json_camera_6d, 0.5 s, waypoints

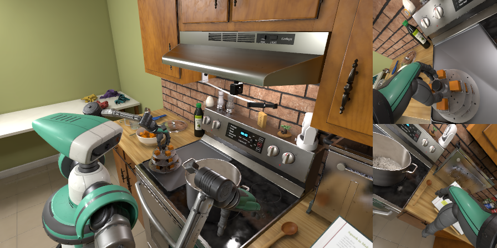R 138 269 597, 3 91 42, 82 -26 51, 96, tips 15 -12 123, 21 106 124, 4 106 125, -13 107 122, -28 104 102. L -133 124 1255, 4 91 41, -54 37 -76, 42, tips 15 -18 124, 24 -75 125, 7 -76 125, -10 -40 66, -21 -39 60. Base. Camera 784, -3 -91 -42
{"right": {"position": [0.138, 0.269, 0.597], "rotation": [-0.572, -0.329, 0.751, 0.819, -0.263, 0.509], "gripper": 0.096, "thumb": [0.015, -0.012, 0.123], "index": [0.021, 0.106, 0.124], "middle": [0.004, 0.106, 0.125], "ring": [-0.013, 0.107, 0.122], "little": [-0.028, 0.104, 0.102]}, "left": {"position": [-0.133, 0.124, 1.255], "rotation": [0.843, 0.192, -0.502, -0.536, 0.366, -0.761], "gripper": 0.042, "thumb": [0.015, -0.018, 0.124], "index": [0.024, -0.075, 0.125], "middle": [0.007, -0.076, 0.125], "ring": [-0.010, -0.040, 0.066], "little": [-0.021, -0.039, 0.060]}, "base": [0.000, 0.000, 0.000]}

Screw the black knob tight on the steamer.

{"right": {"position": [0.139, 0.269, 0.597], "rotation": [-0.573, -0.329, 0.751, 0.819, -0.263, 0.509], "gripper": 0.096, "thumb": [0.015, -0.012, 0.123], "index": [0.021, 0.106, 0.124], "middle": [0.004, 0.106, 0.125], "ring": [-0.013, 0.107, 0.122], "little": [-0.028, 0.104, 0.102]}, "left": {"position": [-0.133, 0.124, 1.256], "rotation": [0.839, -0.251, 0.483, 0.543, 0.334, -0.770], "gripper": 0.042, "thumb": [0.014, -0.018, 0.124], "index": [0.024, -0.075, 0.125], "middle": [0.007, -0.076, 0.125], "ring": [-0.010, -0.040, 0.066], "little": [-0.021, -0.039, 0.059]}, "base": [0.000, 0.000, 0.000]}
